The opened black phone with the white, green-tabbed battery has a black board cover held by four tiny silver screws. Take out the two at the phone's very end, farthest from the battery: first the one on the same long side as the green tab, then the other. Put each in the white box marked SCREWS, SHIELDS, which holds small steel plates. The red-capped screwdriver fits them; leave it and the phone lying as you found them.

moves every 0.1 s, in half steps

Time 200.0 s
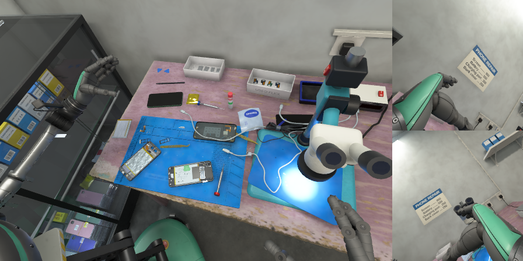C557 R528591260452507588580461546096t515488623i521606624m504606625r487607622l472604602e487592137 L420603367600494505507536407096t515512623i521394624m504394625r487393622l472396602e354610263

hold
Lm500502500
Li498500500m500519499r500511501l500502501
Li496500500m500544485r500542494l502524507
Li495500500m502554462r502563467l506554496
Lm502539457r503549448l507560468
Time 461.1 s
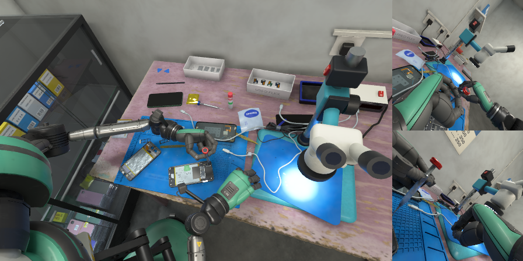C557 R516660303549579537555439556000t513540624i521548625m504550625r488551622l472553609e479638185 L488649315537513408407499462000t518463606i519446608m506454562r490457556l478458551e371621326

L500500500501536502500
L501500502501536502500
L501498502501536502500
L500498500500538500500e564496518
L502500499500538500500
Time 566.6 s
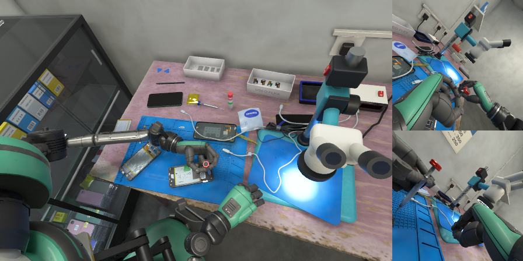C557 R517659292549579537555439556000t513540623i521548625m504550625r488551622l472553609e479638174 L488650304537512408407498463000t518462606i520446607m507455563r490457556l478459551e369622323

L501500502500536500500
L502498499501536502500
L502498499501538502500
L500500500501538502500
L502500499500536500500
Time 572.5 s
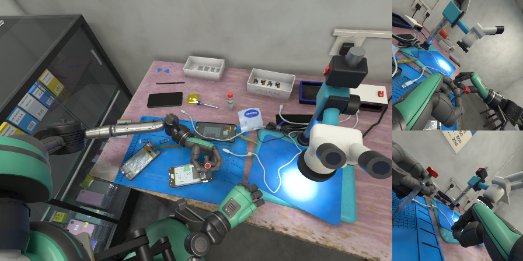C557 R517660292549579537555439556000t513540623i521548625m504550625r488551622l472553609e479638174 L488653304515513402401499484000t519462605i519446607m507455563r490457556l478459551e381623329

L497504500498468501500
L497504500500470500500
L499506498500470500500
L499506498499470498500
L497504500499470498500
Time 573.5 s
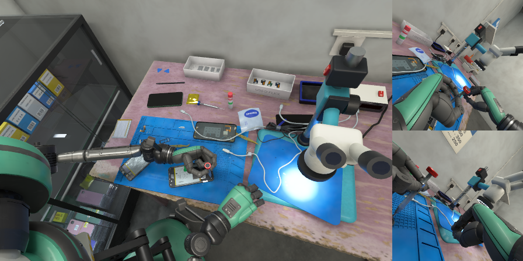C557 R517659292549579537555439556000t513540623i522548625m504550625r488551622l472553609e479638174 L490653305565513425425499434000t519462605i519446607m507455563r490457556l478459551e361626312

L498504501499470498500
L497504500500470500500
L499504498498468501500
Ri500502500 L499504498498468501500
L498504501500470500500
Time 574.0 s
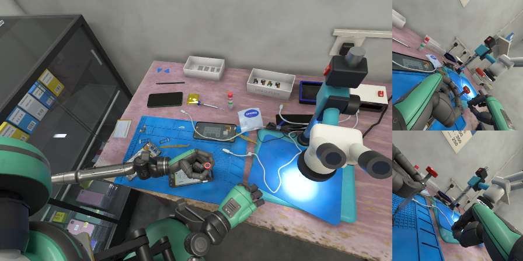C557 R517659292549579537555439556000t513540623i522548625m504550625r488551622l472553609e479638174 L490653305582513444444498417000t519462605i519446607m507455563r490457556l478459551e357630296

L498504501500470500500
L498504501500468500500
L497504500500468500500
L498506501500470500500
L500506500499474498500
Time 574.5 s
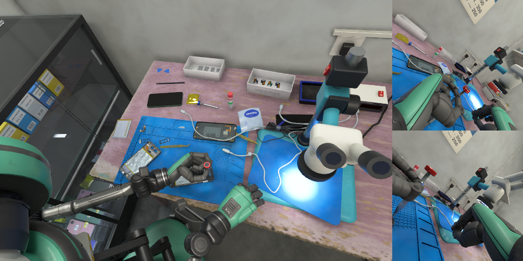C557 R517659292549579537555439556000t513540623i521548625m504550625r488551622l472553609e479638174 L490653306595512471471499404000t519462605i519445607m507455563r490457556l478459551e360634270

L500506500500480500500
L498506501498488501500t500485492i503515490
L498506501498496501500
hold
hold
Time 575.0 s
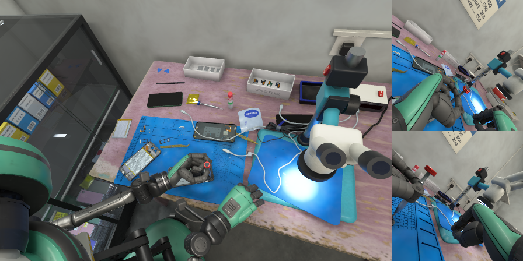C557 R516659292549579537555439556000t513540623i521548625m504550625r488551622l472553609e479638174 L490653306597512477477498403000t519462605i519445607m507455563r490457556l478459551e364634259

L500502500
L500498500
L498496501
L498492501
L500488500500508500500
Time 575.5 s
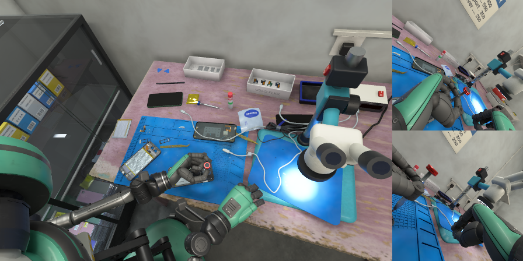C557 R517659292549579537555439556000t513540623i521548625m504550625r488551622l472553609e479638174 L490652306596513477477498403000t517462605i519445607m507455563r490457556l478459551e362634261

L500488500500518500500
L501490502500528500500
L501492502500534500500
L501494502500536500500
Ri500503500 L500498500500536500500
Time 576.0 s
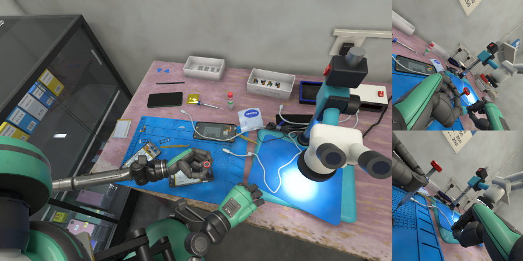C557 R517659292549579537555439556000t513540623i521548625m504550625r488551622l472553609e479638174 L490650306586512450450498413000t517462605i519445607m507455563r490457556l478459551e356631291

L500500500500538500500
L500500500500538500500e512472590
L501500502501536502500
L501500502501536502500
L500498500500538500500e527486552
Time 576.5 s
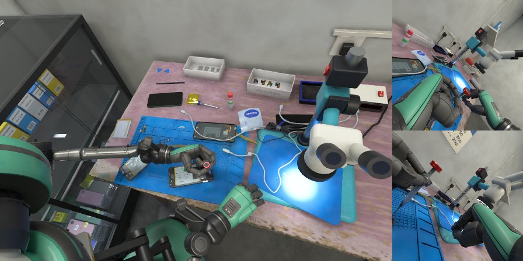C557 R517659292549579537555439556000t513540623i521548625m504550625r488551622l472553609e479638174 L489650305564512424423498436000t517462605i519445607m507455563r490457556l478459551e359624313

L500498500500538500500
L502500499501536502500
L503500500501536502500
L501500502501536502500
L501500502500536500500
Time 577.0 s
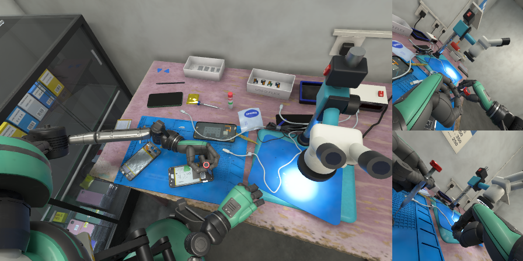C557 R517659292549579537555439556000t513540623i521548625m504550625r488551622l472553609e479638174 L488650304534512407406498466000t517462605i519445607m507455563r490457556l478459551e369622324

L500500500500536500500
L502498499501536502500
L502500499501536502500
L500500500500538500500
L500498500500538500500
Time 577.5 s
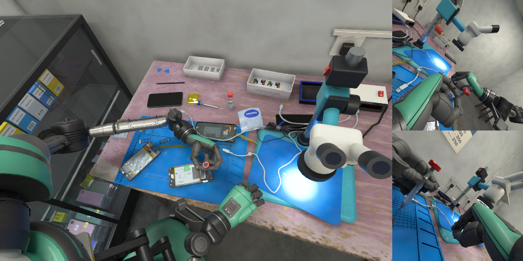C557 R517659292549579537555439556000t513540623i521548625m504550625r488551622l472553609e479638174 L487650304500512401400498500000t517462605i519445607m507455563r490457556l478459551e384623329

L502498499501536502500
L502500499501536502500
L502500499502536499500
L502498499502536499500
L502498499501536502500
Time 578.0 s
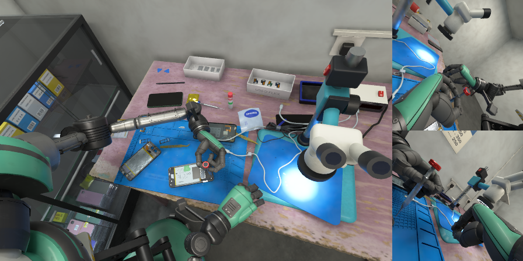C557 R517659292549579537555439556000t513540623i521548625m504550625r488551622l472553609e479638174 L486649304466512407406498534000t517462605i519445607m507455563r490457556l478459551e403623331

L502500499501530502500t504486492i504515489
L502504499500520500500
L499506498500510500500
L499508498
hold
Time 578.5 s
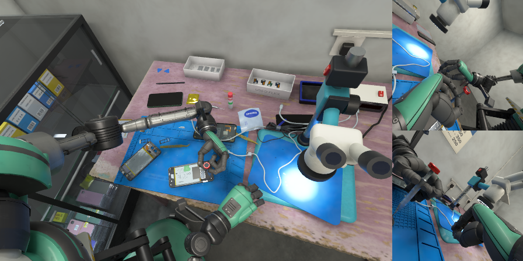C557 R517659292549579537555439556000t513540623i521548625m504550625r488551622l472553609e479638174 L486651304455512412411498546000t518462606i519446607m507455563r490457556l478459551e413622329

L500504500
hold
L500500500
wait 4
L502502499
hold
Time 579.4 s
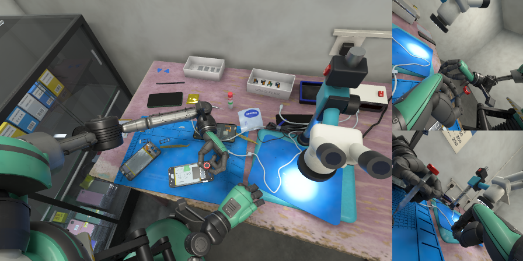C557 R517659292549579537555439556000t513540623i521548625m504550625r488551622l472553609e479638174 L486651304455512412411498545000t518462606i519446607m507455563r490457556l478459551e413622329

L502502499
L500502500
L499504498
L499504498
L500504500
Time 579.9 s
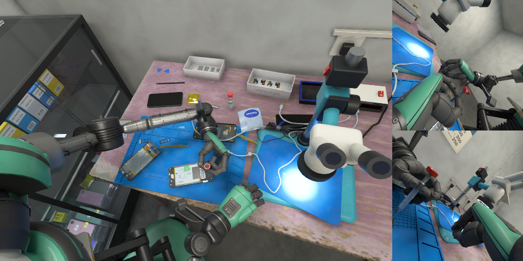C557 R517659292549579537555439556000t513540623i521548625m504550625r488551622l472553609e479638174 L486652303455512412411498545000t519462606i519446607m507455563r490457556l478459551e414622329

L500504500
L498506501
L498506501
hold
hold
